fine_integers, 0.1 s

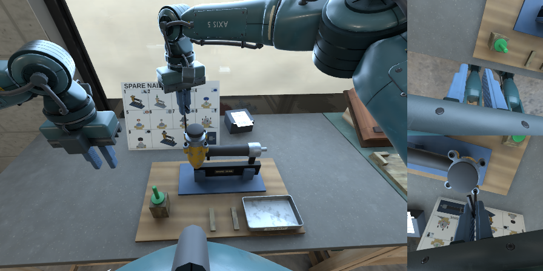R 530 28 315, -1 0 -100, -45 89 1, 4. L 367 201 290, 1 -1 -100, 0 -100 1, 24. Base. Head -3 42. Camera 113 -4 592, 74 -4 -67, -5 -100 0
52966,2831,31510,7197,-30461,-83,431,36705,20119,29028,31328,65,93,2371,0,0,0,-523,7389

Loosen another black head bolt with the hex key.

52881,2821,31485,-140,-31306,-115,36,36678,20129,29030,31330,65,94,2371,-24,11,1,-524,7388
